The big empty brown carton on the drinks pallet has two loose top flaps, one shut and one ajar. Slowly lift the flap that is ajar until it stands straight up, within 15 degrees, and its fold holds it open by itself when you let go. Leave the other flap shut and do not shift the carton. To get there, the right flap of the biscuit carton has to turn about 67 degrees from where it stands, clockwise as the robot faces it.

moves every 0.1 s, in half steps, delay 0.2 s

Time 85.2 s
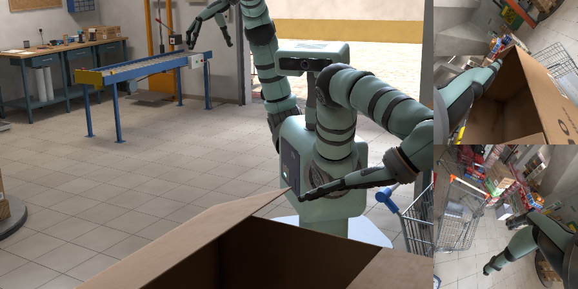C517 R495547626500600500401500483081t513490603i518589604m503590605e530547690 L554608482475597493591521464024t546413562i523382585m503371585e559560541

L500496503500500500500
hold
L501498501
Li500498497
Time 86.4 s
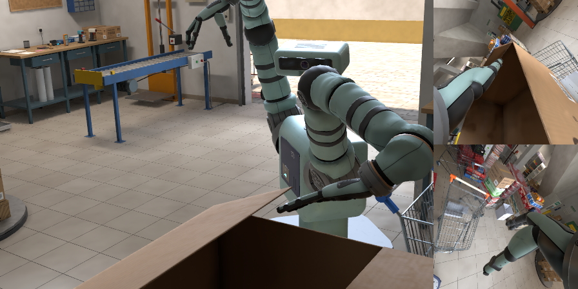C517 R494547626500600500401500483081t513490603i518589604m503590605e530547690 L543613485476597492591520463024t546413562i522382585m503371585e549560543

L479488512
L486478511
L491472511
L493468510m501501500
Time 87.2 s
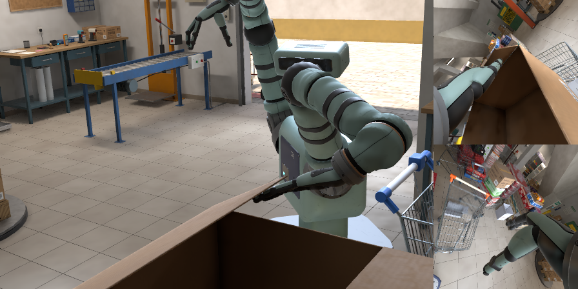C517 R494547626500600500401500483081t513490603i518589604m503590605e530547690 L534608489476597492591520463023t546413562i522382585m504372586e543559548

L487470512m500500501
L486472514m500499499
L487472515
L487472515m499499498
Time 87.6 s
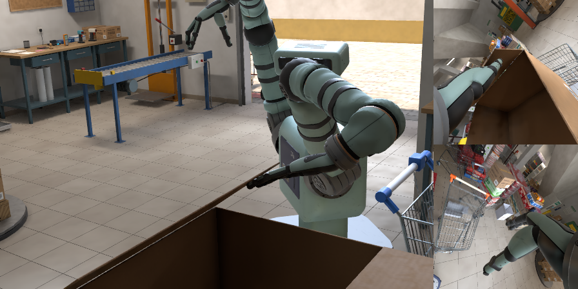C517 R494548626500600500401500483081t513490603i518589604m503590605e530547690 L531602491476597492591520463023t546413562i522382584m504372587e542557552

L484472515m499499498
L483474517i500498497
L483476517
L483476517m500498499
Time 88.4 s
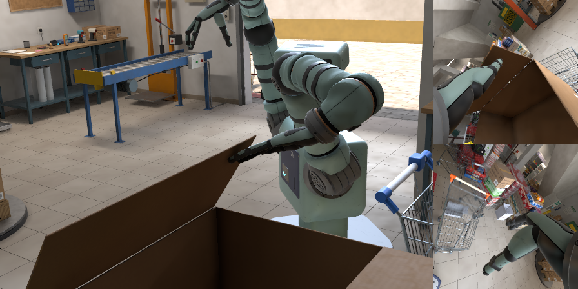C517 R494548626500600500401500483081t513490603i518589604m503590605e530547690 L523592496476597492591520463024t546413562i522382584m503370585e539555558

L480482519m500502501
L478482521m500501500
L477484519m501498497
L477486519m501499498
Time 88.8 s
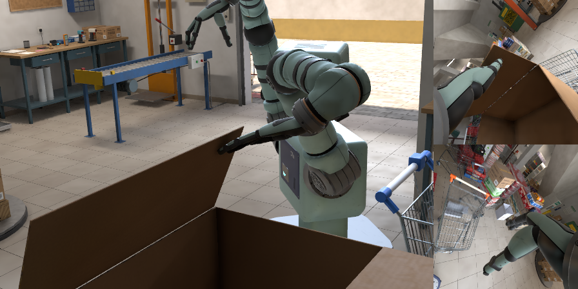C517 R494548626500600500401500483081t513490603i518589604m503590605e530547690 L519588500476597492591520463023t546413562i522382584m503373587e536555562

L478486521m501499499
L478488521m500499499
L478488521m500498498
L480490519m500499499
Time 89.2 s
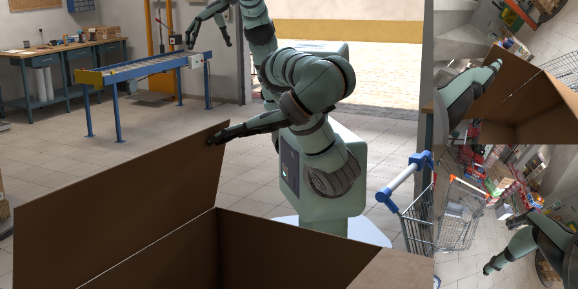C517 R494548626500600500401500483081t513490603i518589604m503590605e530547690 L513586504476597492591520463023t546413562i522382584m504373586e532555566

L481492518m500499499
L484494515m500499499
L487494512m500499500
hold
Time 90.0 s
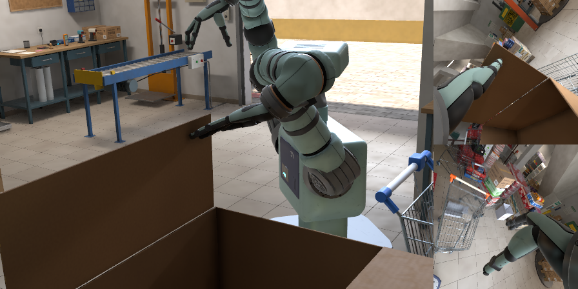C517 R494548626500600500401500483081t513490603i518589604m503590605e530547690 L506584508475597492591520463024t546413562i522381584m504370585e528557571

hold
L503494506
L504492507m500501500
Lm500501500
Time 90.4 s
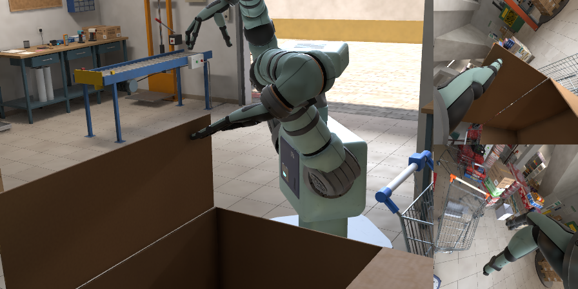C517 R494548626500600500401500483081t513490603i518589604m503590605e530547690 L506584509475597492591520463023t546413562i522381584m504372588e528557571

Li500500499
Lm500497496
hold
L507496502i500500499
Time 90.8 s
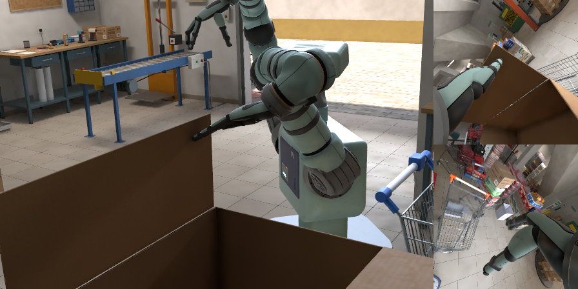C517 R494548626500600500401500483081t513490603i518589604m503590605e530547690 L506583509475597492591520463021t546413562i522382585m504376591e528556571

L527494493i500497496m500496495
L550490485
L574486479
L588482476
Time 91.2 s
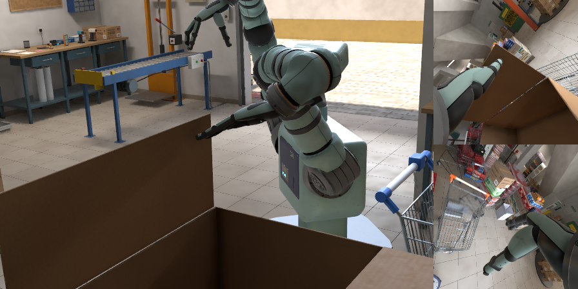C517 R494548626500600500401500483081t513490603i518589604m503590605e530547690 L510583507476597492591520463021t546413562i522383586m504374589e530556570

L592482481m500501500
L585482485m500498497
L564484491m500497496
L540490498
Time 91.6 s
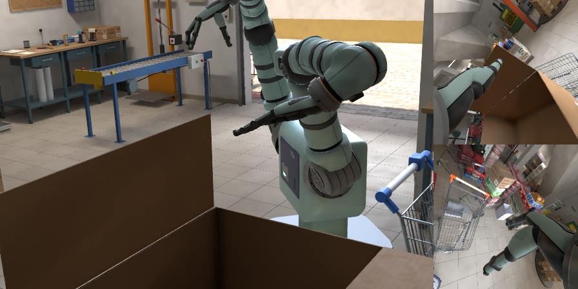C517 R494548626500600500401500483081t513490603i518589604m503590605e530547690 L529580502475597493591521463022t546413562i522382585m504375590e545551564

L516494502
hold
hold
Lm500501500
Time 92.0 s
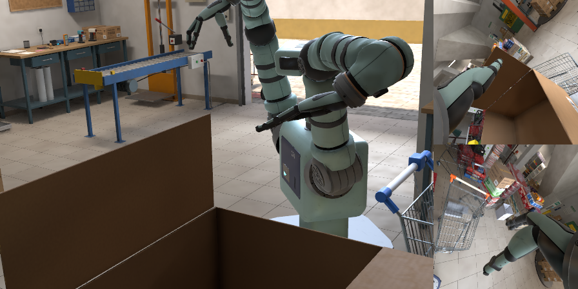C517 R495547626500600500401500483081t513490603i518589604m503590605e530547690 L536578501475597492591520463022t546413562i522382585m504374589e553549562

Lm500497497
hold
hold
Lm500500499
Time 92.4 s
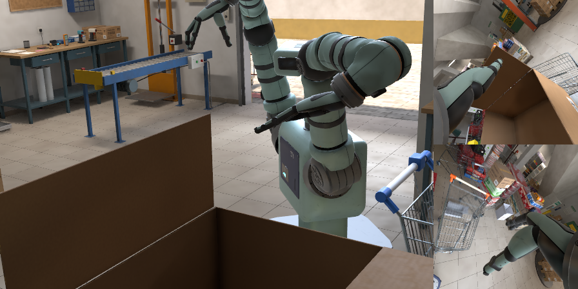C517 R494548626500600500401500483081t513490603i518589604m503590605e530547690 L536578501475597492591520463022t546413562i522382585m504374590e553549562

L501496504m500500499
hold
Lm500501500
Lm500497496
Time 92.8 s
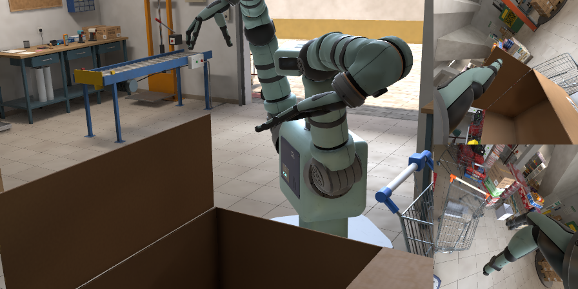C517 R494547626500600500401500483081t513490603i518589604m503590605e530547690 L536578501475597492591520463022t546413562i522382585m504374590e553549562

hold
Li501498497
hold
hold
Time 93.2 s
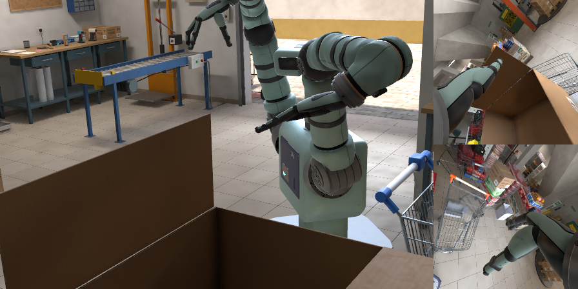C517 R494548626500600500401500483081t513490603i518589604m503590605e530547690 L536578501475597492591520463022t546413562i522382584m504374590e553549562

hold
hold
hold
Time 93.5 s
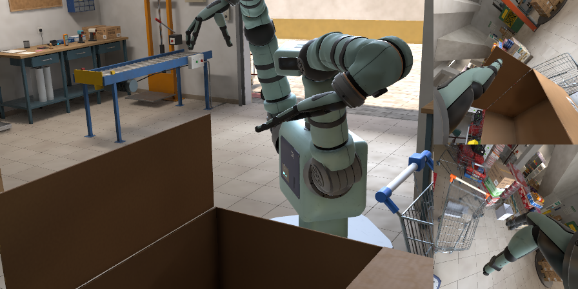C517 R494548626500600500401500483081t513490603i518589604m503590605e530547690 L536578501475597492591520463022t546413562i523382585m504374589e553549562

hold
hold
hold
hold
hold
Lm500501500
Lm500497496
Lm500497496
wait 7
Li500498497
done
